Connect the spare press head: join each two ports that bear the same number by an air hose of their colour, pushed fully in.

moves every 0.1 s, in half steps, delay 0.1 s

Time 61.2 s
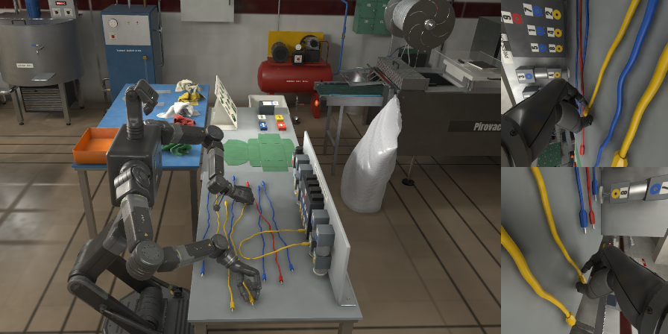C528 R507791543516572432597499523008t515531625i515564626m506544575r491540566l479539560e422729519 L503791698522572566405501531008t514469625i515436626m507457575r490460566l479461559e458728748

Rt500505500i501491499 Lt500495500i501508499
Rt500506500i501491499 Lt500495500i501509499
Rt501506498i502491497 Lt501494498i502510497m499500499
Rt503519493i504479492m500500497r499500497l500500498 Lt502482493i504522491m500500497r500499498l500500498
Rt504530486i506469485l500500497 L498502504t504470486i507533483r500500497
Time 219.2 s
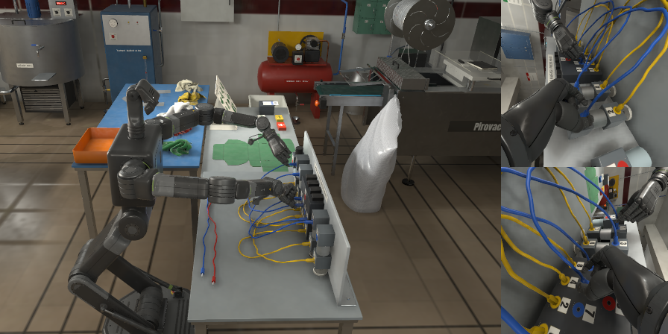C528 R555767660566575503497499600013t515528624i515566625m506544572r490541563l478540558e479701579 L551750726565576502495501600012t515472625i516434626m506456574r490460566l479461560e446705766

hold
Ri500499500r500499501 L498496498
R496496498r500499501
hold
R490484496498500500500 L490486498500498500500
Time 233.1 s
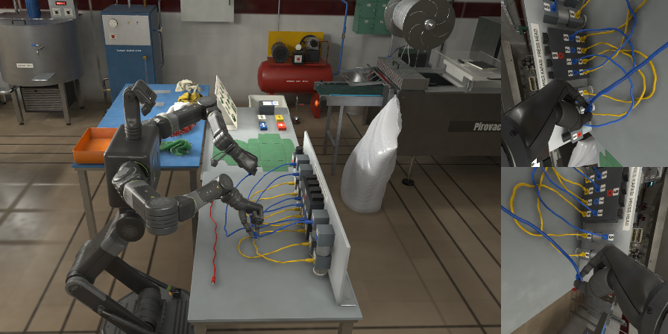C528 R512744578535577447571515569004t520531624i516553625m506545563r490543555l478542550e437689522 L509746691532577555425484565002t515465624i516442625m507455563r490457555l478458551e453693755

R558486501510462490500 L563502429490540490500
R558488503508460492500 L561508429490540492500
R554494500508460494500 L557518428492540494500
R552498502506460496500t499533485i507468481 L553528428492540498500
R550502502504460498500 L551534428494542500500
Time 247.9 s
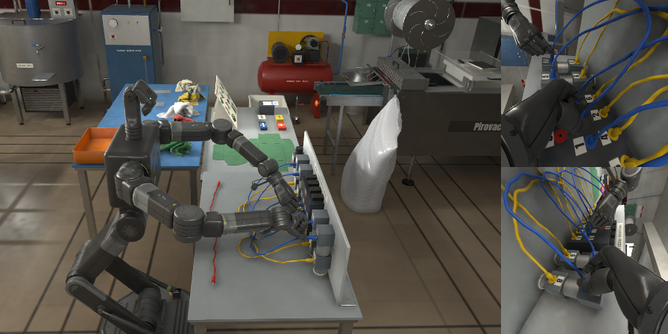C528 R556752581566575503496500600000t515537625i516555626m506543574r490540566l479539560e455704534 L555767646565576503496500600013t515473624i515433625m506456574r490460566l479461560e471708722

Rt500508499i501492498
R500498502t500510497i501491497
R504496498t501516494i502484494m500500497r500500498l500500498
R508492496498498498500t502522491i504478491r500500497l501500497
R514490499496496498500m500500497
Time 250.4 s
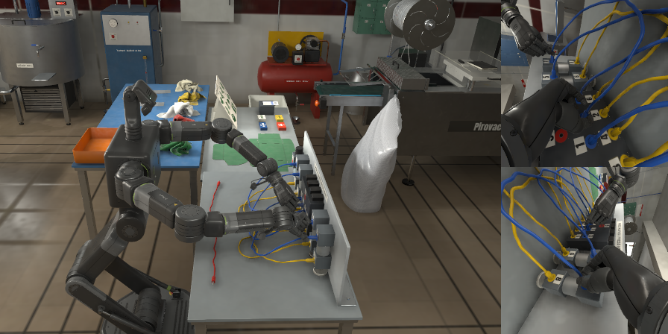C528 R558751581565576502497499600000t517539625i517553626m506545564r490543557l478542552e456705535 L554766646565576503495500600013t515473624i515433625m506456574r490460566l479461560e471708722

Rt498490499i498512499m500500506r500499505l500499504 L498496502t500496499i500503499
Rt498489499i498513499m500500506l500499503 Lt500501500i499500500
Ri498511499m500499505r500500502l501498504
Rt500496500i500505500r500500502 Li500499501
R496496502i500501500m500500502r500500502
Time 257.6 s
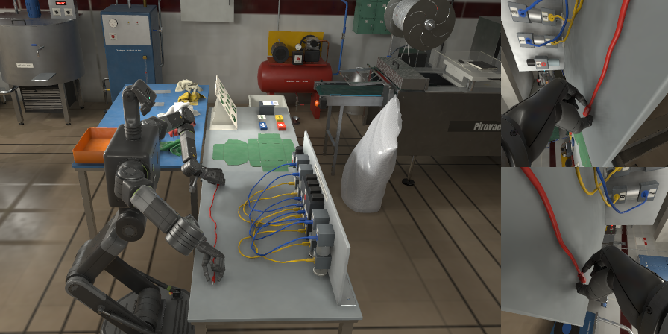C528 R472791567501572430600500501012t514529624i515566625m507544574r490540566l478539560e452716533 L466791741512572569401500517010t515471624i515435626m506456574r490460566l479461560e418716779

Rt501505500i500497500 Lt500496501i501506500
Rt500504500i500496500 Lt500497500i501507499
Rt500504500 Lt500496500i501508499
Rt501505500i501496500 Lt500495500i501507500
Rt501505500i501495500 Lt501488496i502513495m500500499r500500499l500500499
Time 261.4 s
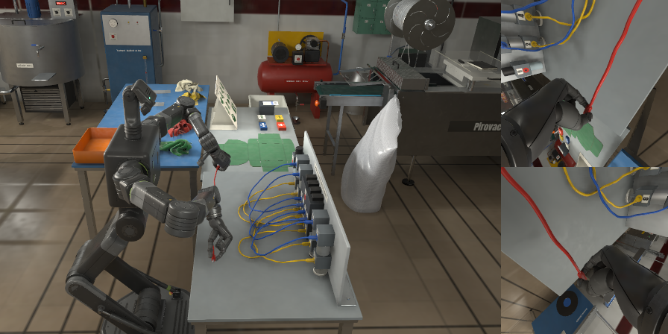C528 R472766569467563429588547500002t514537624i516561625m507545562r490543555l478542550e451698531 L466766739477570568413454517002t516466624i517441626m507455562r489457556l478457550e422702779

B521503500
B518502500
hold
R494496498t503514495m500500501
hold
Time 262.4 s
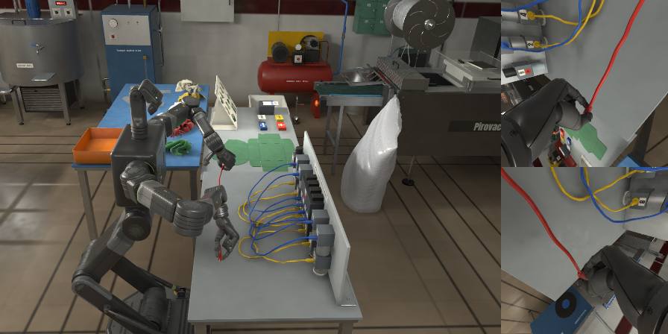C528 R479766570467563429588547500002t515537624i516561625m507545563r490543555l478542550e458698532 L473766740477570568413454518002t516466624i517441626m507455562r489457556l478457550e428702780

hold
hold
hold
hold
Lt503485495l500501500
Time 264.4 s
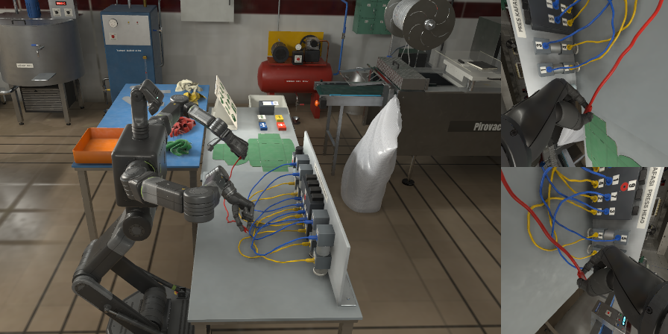C528 R503750598518575437584522550002t515536624i515561625m507545563r490543555l478542550e464689540 L498751745522578559421479557002t517466624i516442626m507455562r489457555l477458550e412701784

R553470564511462486500t503524490i505475489 L556474512493532484500t503471487i506530485
R553472564511462486500t503527488i505472487 L556478512493532488500t503468485i507533483
R551476564511462488500t504529486i506470485e508496510 L554482512492534490500
R551478564510460490500t504531485i506468484 L554486512492534490500t502471487i506530485
R551482564510460492500 L554492512492534490500t503468485i507533482
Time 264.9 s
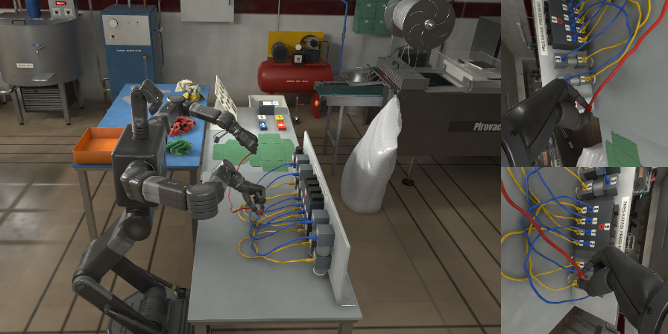C528 R517744615545576453564509576001t515537624i516560625m507545563r490543555l478542550e467688543 L513746748546577543439492579002t517465624i516442626m507455562r489457555l477458550e410701785

R549488564508460494500 L554500512494534494500t502471487i506530485
R547494564506460496500 L551506514496536496500t502474489i506527487r500499500
R547500566506460498500 L551514514498536498500t500482494i503520492m500500499l501499500e542496492
R547506566504460500500 L549524514498536498500t500485495i503516494e549498488
R547512566504458500500 L554528512498536500500l501500500
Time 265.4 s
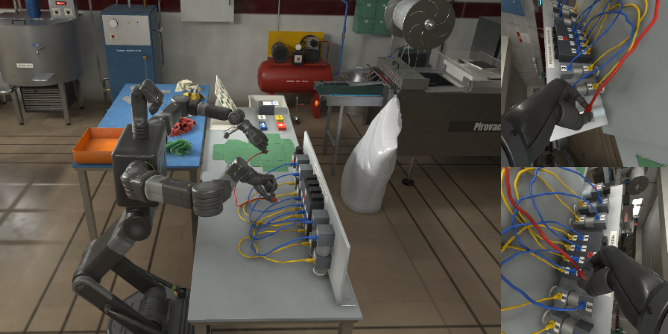C528 R529741631559577474538503592001t515537624i516560625m507545563r490543555l478542550e470690548 L525747751558577526462498592002t516465624i516442626m507455562r490457556l478458550e417701783

R551518564504458502500e526498545 L558534510498536502500m500500501
R561524563504460502500 L568538511498534500500
R572528559504464500500 L572542511498530500500
R566528545504472500500 L564540507498522500500
R553524526502482500500 L550528504500514500500
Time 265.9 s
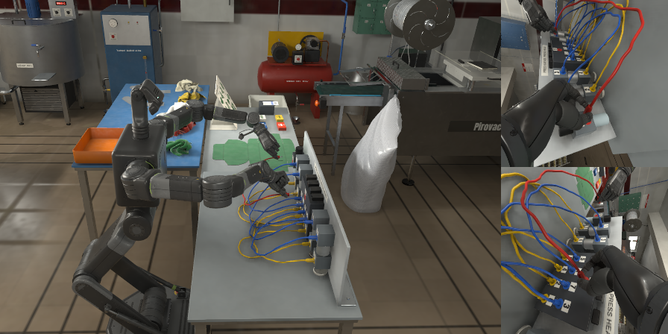C528 R547748651563578498502501600001t515537624i516560625m507545563r490543555l478542550e479692563 L543758754562578505492500600003t516466624i516442626m507455562r490457556l478458550e440708773

R532514509 L528514501
R514508501t504527488i505471486 L512504499
R504502498t503520493i503478491m500500499 L502500498
R500500498t502513496i502485495 L500498500
L500498500
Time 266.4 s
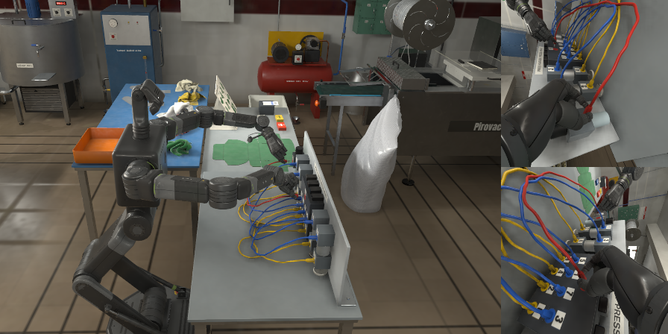C528 R553751653563578502497500600001t515537624i516560625m507545563r490543555l478542550e480696567 L549762754563578502496500600003t516466624i516442626m507455563r490457556l478458550e446710770

hold
Rt502515495
hold
hold
hold
hold
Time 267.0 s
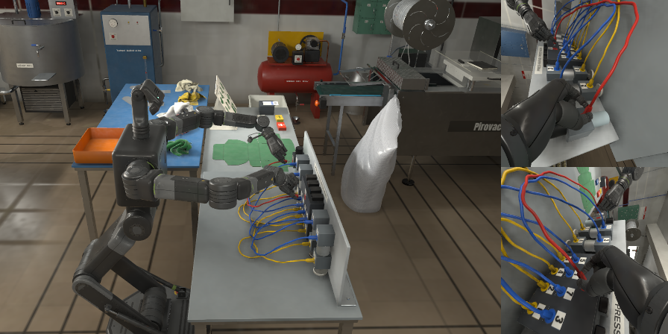C528 R553751653563578502497500600002t515536624i516560625m507545562r490543555l478542550e480696567 L550762754563578502496500600003t516466624i516442626m507455563r490457556l478458550e446710769

R496496496 L496494498
hold
hold
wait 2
R506498496500500508500 L506498496500504504500
R514500495499498516500 L512498497500506506500
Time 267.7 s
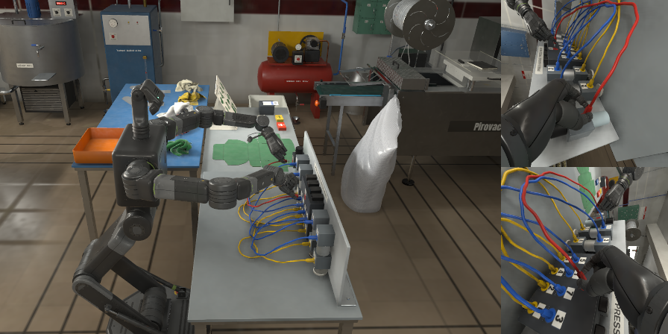C528 R553751653563578502497500600002t515536624i516560625m507545562r490543555l478542550e480696567 L549762754563578502496500600003t516466624i516442626m507455563r490457556l478458550e446710770

R516500495499498514500 L516498495500506506500
R512500497 L512498497
R508496498 L510496496
R508496498 L508494500
R510496496500498500500 L510494500500502498500
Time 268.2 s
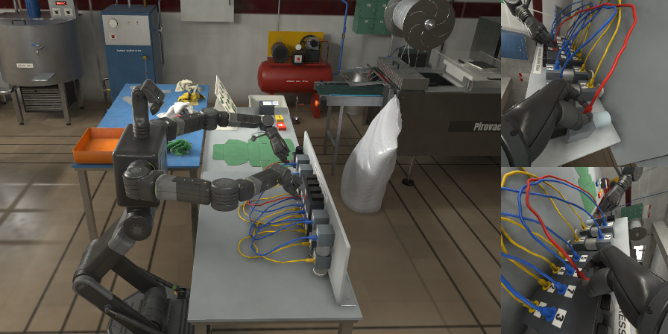C528 R557751652556583502496500600002t515536624i516560625m507545562r490543555l478542550e482700570 L553762754560580500500500600003t516466624i516442626m507455563r490457556l478458550e453711764

R512498495500496500500 L512496501500504498500
R516498495502496498500 L514498499
R518498493t501518493i503481492m500500501 L516496499502502498500t501481493i503520491
Rt500521492i503478491 Lt500478492i503523490
Rt500524490i504475489 Lt500475490i504526488
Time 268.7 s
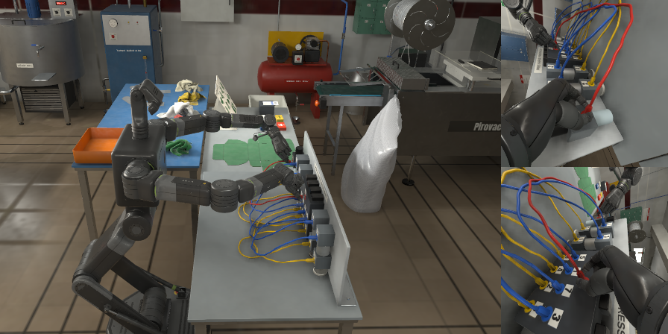C528 R559751653556582504493500600002t517536624i516560625m507545562r490543555l478542550e482703572 L555762754560580499502500600002t517466624i517442626m507455563r490457556l478458550e458711759

Rt501527488i505473487 L506498498500500500500t501472488i504529486
Rt502529486i506470485 Lt501469486i503532483
Rt502531485i506469484 Lt502468485i506533482
Li506533482
R502498496500500500500t501516494i503483493 L502496498t500483494i502518493
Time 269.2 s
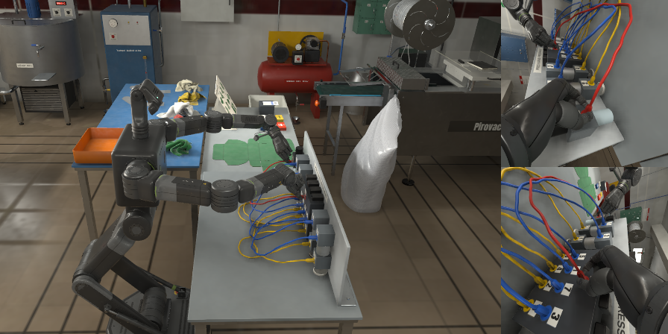C528 R560751652557582504493500600001t516537624i516560625m507545563r490543555l478542550e482703572 L556762754560580498503500600002t517465624i516442626m507455563r490457556l478458550e458712758

R496496498t500499500i499500500 L496496498t500501500i501500500
R494496498t500499500i499501500 L494496500500500500500i501499500
Rt500498500i499501500 Lt500502500i501499500
Rt500498500i500501500 Lt500502500i500499500
Rt500497500i500502500 L496494498t500503500i500498500
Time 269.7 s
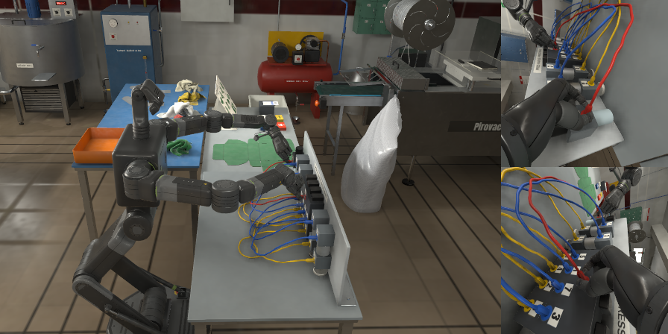C528 R559751652556582504493500600005t516535624i516563626m507545563r490543555l478542550e482702571 L556762754560580498503500600005t517468624i517439626m507455563r490457556l478458550e457711759

R496496498t500498500 Lt500503500i499497500
Ri500501499 Lt500502500i499497499
Rt500498500m500499503r500499502l500499501 Lt499501500m500501503r500502502l500501502
Rt499497500i499499500m500499507r501496504l500499503 L496498498r500501504l500501503
R498498500m499498507r500499505l501498506 Lm500501507r500502507l501502506
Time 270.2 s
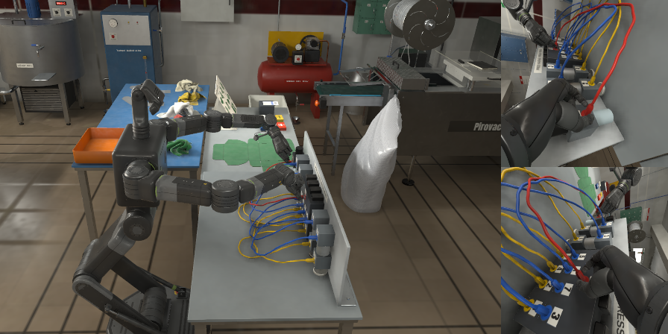C528 R559751652557582504493500600008t516532624i516565625m507545564r490543556l478541551e482702571 L556762754560580498503500600010t517470624i516436625m507455564r490458557l478459551e457711760

Rm500498505r500499504l501499504 Lt499500500m500501504l501501503
Rm500499504r500500506 Lr500500504
Rm500500502l500500502 Lm499500502r500500502l500500502
Rm499500502r500500504 Lr500500502
R494498498500500498500m499501502r500500502e500492500 L494498498m500500502
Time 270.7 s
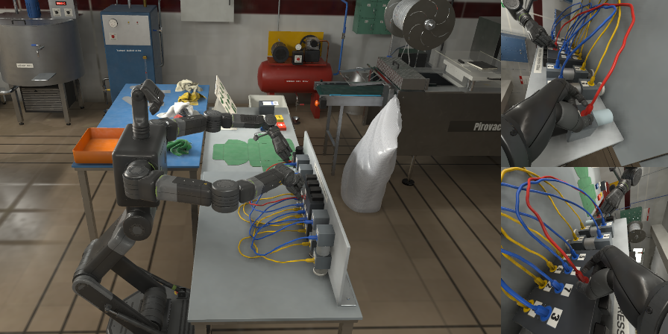C528 R559751653557582504493500600009t515530624i515564626m507543572r490540564l478540556e482702572 L555762754560580498503500600009t516471624i515435625m506457569r490459563l478460556e457711760

R478502499500502492500l500500502 L480502497500496496500m500500502r500500502l500500502
R464506500501506486500i500499500m500501502l501499503 L466508497500492492500t500498500i500502500m500500504r500501502l501501502
R460510500501506484500t500505499i501494499m500501500l501499502 L462508494501490488500t500496499r500501501
R468504503501504486500t499501500i500499500m500500501 L472504493500492490500t500491498i501508498m500499500r500500498l501500499
R484504499500502492500t500506499i501494499m500500499 L486500493500496494500t500499500i500501500m500500501r500501500l500500501
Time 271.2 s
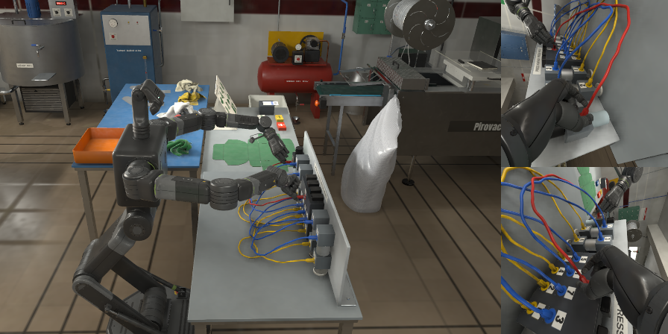C528 R554752653563578503496500600008t515530624i515563625m506543574r490540566l479539559e481697567 L551764754564577501498500600007t516469624i516436625m506457573r490460566l479461559e447712768

R494502498t500499500i500502500m500500501 Lt500494499i500506499m500500499r500500499l500500499
L500498498t499504501i499497501m500500502r500500501l500500501
Rt500500501i500499501 Lt500501501i500500501
Rt500503501 Lt500499501i500502501m500500501r500500501
Ri500496500 Lt500496500
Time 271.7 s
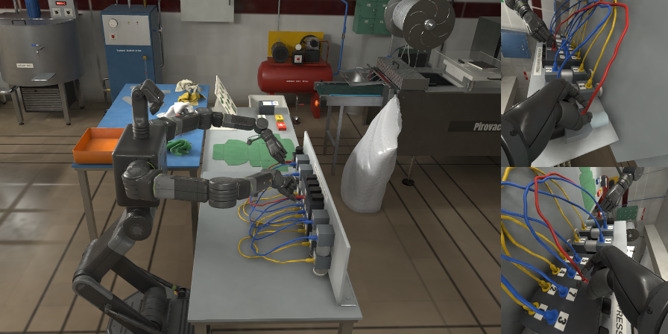C528 R553753653566575502497500600005t515532624i516561626m506544574r490540566l479539559e480695566 L549764754565576503496500600004t515467624i516439625m506456574r490460566l479461559e444712770

Rt500505500i501494500 Lt500495500i501506500
Rt500506500i501494500 Lt500495500i501506500
Ri501494500 Lt500496500i501506500
Rt500506500i501493499 Lt500495500i501507499
Rt500508499i501492498 Lt500493500i501505499
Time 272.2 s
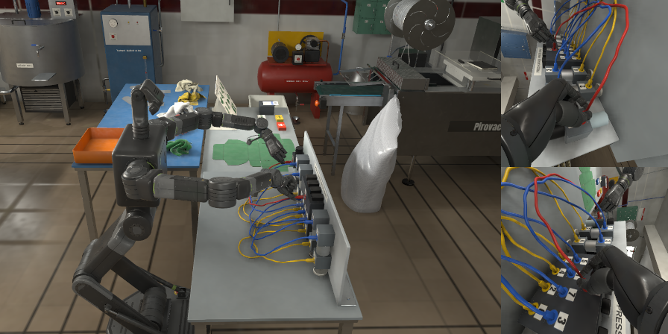C528 R552753653566575502497500600000t515537625i517556627m506544574r490540566l479539559e480695566 L549764754565576502496500600000t515463625i516444627m506457574r490460566l479461559e444712770

Ri500496499 Lt500491499i500503499
Rt500511496i501489496m500500499 Lt500492497i501510497
Rt501517494i503482494m500500497r500500497l500500498 Lt501486494i502517494m500500497r500500498l500500498
Rt502522491i504477491l501500497 Lt502479491i504523491r500500497l501500497
Rm500500497r500500497 Li504522491m500500497
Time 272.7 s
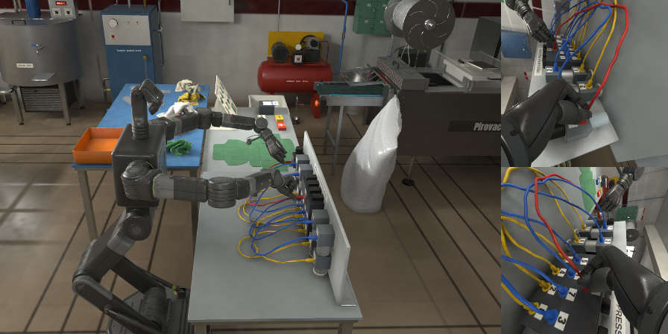C528 R552753653566575502497500600000t516538626i518554626m506544573r490540564l479539558e480695567 L549764754565576502497500600000t515462625i516446626m506457573r490460565l478461558e444712770

Rm500500497r500500497l501501497 Lm500500497r500500497l501499497
R500498498m500500497r500500497 Lm500500497r500500497
R504494496m500500497l500500498 L502492500m500500497l500500498
R510488494498498500500m500500497r500500497l500500498 L508488500502502500500m500500497r500500497l500500498
R520488493496496498500m500500497l500500498e504500510 L514486499504504498500m500500497l500500498
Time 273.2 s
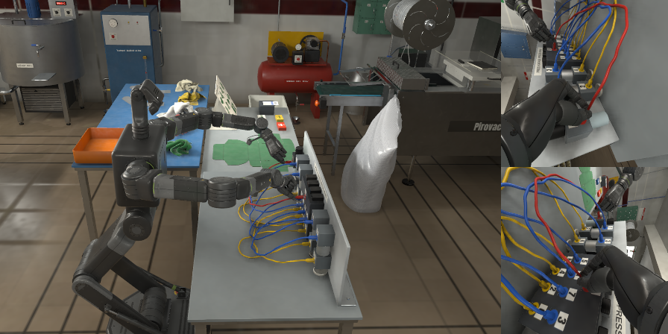C528 R552753653565576502496500600000t515538625i517553626m506544568r490540560l479539555e480695567 L549763754565576502497500600000t515461625i517446626m506456568r490460561l479460555e445712770

R528490493494494496500m500500497r500501497l500501498e503504512 L522488495506506496500m500500497r500499497l500499498
R536494492494492496500m500500497l500501498e505510516 L530494495508508496500m500500497l500499498
R542496492494494496500t501521492e507516518 L536496494508508498500r500499498
R540498494496496498500t500515495i502484494m500501498r499501499l500501499 L536496494i503521491m500499498r500499498l500499499
Rt499511497i501488496m500501501r499501501l500501501 L534498494l500499499
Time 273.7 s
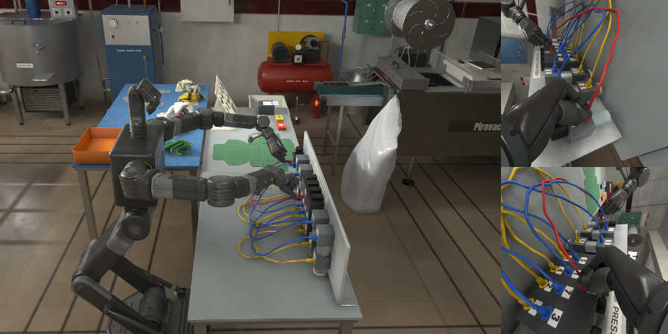C528 R554751653566575502491506599000t517539625i517555627m506544564r491541557l479540552e481697570 L550762755565576503502494600000t516460625i517447626m506456564r490459557l478459552e450712766

Rm500500503r499501502l500500502 L532498493500500496500r500499499
R534502494m500499504r500500503l500499503 Lr500498499
hold
Rm500500502 Lt500482494i502518493
Rr500500501l501500501 Lt499488497i500512496m500500501r499500501l501500501
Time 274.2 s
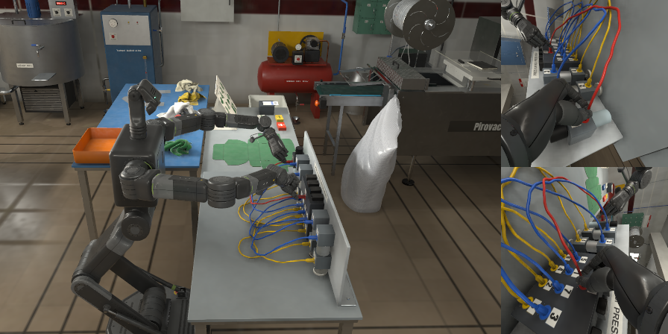C528 R555751653565576502490506599000t519540625i516556627m506544567r490541560l478540554e481698570 L552763754565576503502494600000t517460625i518447626m506455563r490457556l478458551e451712765

Lt499489497i501511496m500500503r500501503l501501502
Lm500501504r500502504l501501503
R522498493504504496500 L522494497498498496500l500501503
R510500494508508498500 L510494498492492498500m500500503r500501502l500501502
R500500496510510498500 L502496498490490498500
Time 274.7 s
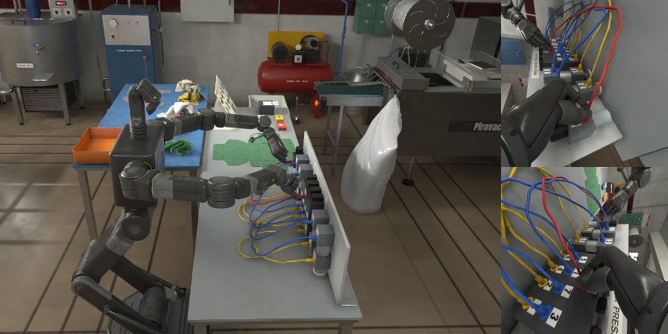C528 R555752653565576503492504600000t519540625i516556627m506544568r490541561l479540555e481697569 L551763754565576503501496600000t516460625i517446626m506456567r490459560l478460554e450712767

R494500498508510500500 L496496498490490500500r500500501
R494500498506508500500t497508497i502488496m500500501r500500501 L494496498492494500500t500492497i501511497m500500501r500500501l501500501
Rt497500498i501497498m500500503r500500502l500500502 L498494498t500500499i500502499m500501503r500500502l500500502
Rt497491499i500506499m500500505 Lt500509499i499492499m500501505r500501505l501502503
Rt496488500i499509499m500500505r500500502 Lt499510499i498487500m500500505r500501505l500502503
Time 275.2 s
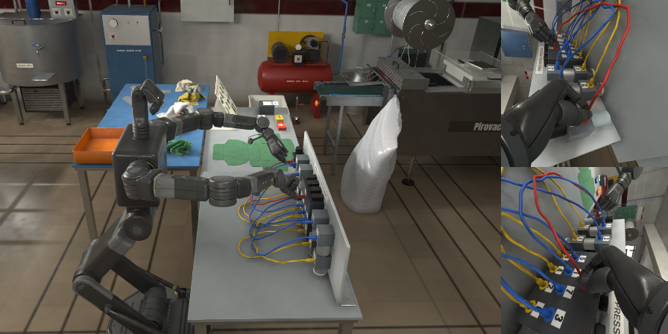C528 R555752653565576502497500600000t518538624i516558626m506544571r490541562l479540557e480695567 L551763754565576502496501600000t516464625i516445626m506457571r490459562l479460556e446713769

R496498500t497487500i499509498r500500502l500500502 Lt499510499i499487498r500501503l501501503
Rt499493500i499506499r500500502 Lt499506500r500500501
Rt500498500 Li500497500l500499501
R496496498i500500501r500499501l500499501 Li500500501
Rr500499501
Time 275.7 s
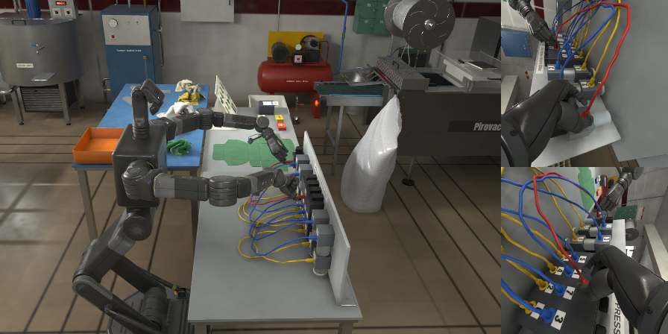C528 R554752653565576502497500600013t515527624i515566625m506544574r490541565l478540558e480694567 L551762754565576502496501600013t515473625i515433625m506456574r490460566l479461559e446712770

R498496498
Rl501500501 L498496498
R498496498r500500501
R492488492 L492490496502500500500
R481472481498500500500e493472486 L486480495504500500500
R470458461496502498500 L476466497504498498500
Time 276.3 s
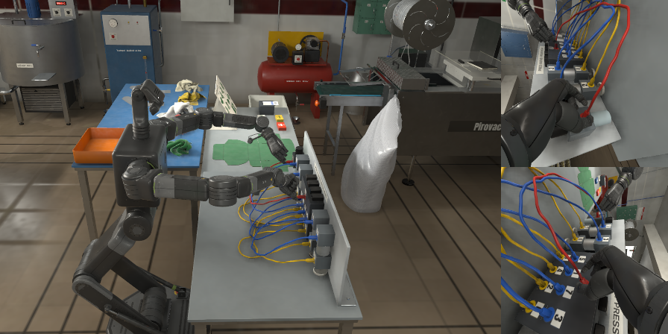C528 R553750652565576502497500600013t515527625i515566626m506544574r490540566l479539560e479692566 L550761754565576503496500600013t515473625i515434626m506456574r490460566l479461559e444711771

R463452432494508498500 L466454497504496498500
R462456410496512498500 L460446496504492498500
R464462400498516500500 L460444494504486498500e453466528
R469470395498518500500 L460448494502482498500
R471474395500520498500 L462452494500480498500
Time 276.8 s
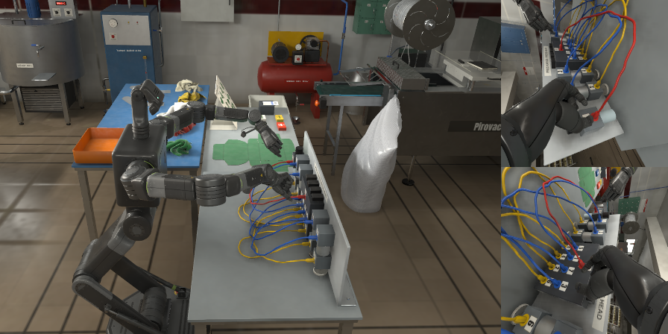C528 R545739630566574493507503600013t515528625i515566626m506544574r490540566l479539560e469683548 L541749754566574511487497599013t515473625i515434626m506456574r490460566l479461559e432704778

R471480393500520498500 L462460496500478498500
R473478393500520498500e439500431 L464460494500478498500
R475480393500522498500e435500435 L466462495500478498500
R475482393500522498500e433504439 L468464497498478498500
R475484393500522498500 L470466497498476496500
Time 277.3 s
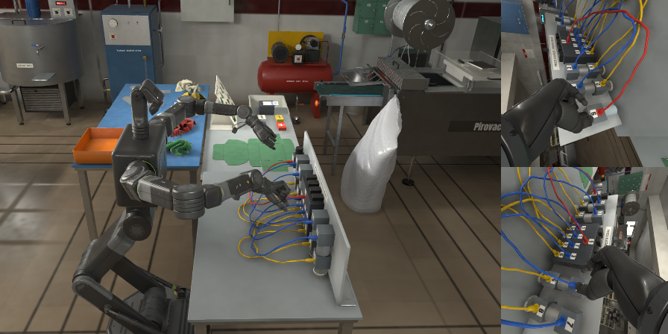C528 R538735603566573481525502597013t515528625i515566626m506544574r490540566l479539560e453684530 L532740754564573524468497595013t515473625i515434626m506456574r490460566l479461559e421701782

R475484393500522498500 L472468497498476496500
R475486391502522498500 L472470497498478498500
R477486391502522498500 L472470497498478498500
R480488405500520498500 L476474495500480498500
R485490423500516498500 L480480497500484498500
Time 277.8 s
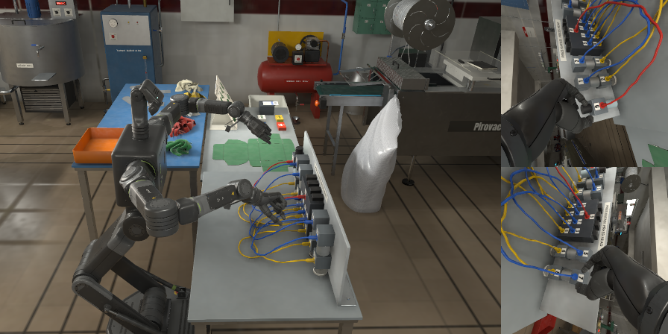C528 R532732576562572470543500590013t515528625i515566626m506544574r490540566l479539560e435690518 L526733754560572535450499587013t515473625i515434626m506456574r490460566l479461559e414700784

R490492450500512500500 L488486499498488500500
R495496470500508500500 L494492500
R499498484 L498496500500496500500
Re496492500
L498498500
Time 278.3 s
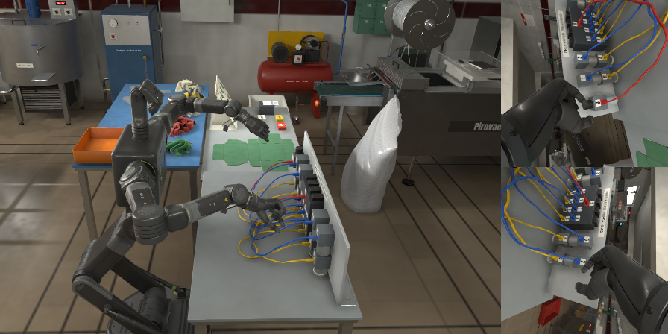C528 R531731568561572467548500588013t515528625i515566626m506544574r490540566l479539560e430692516 L524731753558572538445500584013t515473625i515434626m506456574r490460566l479461559e413700784

hold
R498498500
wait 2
L502500500
R502500500
L502500500
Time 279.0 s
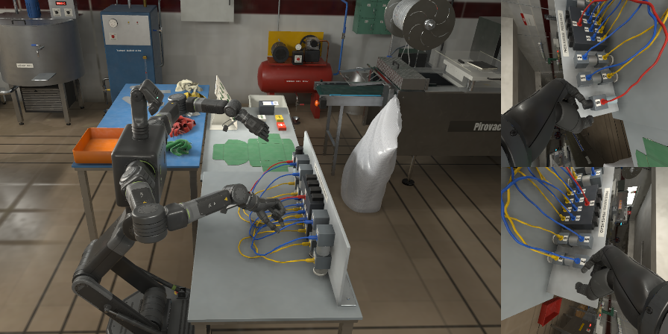C528 R531731568561572467548500588013t515528625i515566626m506544574r490540566l479539560e430691516 L524731754558572538445500584013t515473625i515434626m506456574r490460566l479461559e413700784

hold
hold
hold
hold
hold
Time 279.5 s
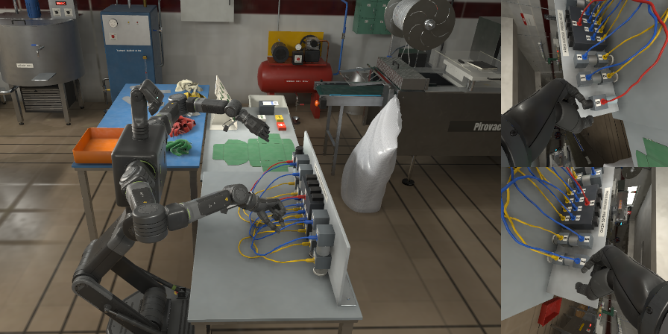C528 R531731569561572467548500588013t515528625i515566626m506544574r490540566l479539560e430691516 L524731754558572538445500584013t515473625i515434626m506456574r490460566l479461559e413700784

hold
hold
hold
hold
hold
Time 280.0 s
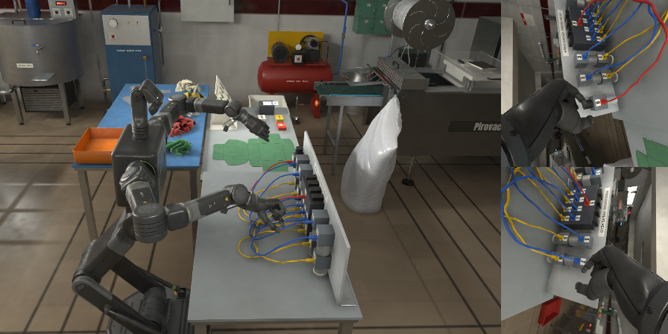C528 R531731569561572467548500588013t515528625i515566626m506544574r490540566l479539560e430691516 L524731754558572538445500584013t515473625i515434626m506456574r490460566l479461559e413700784

done
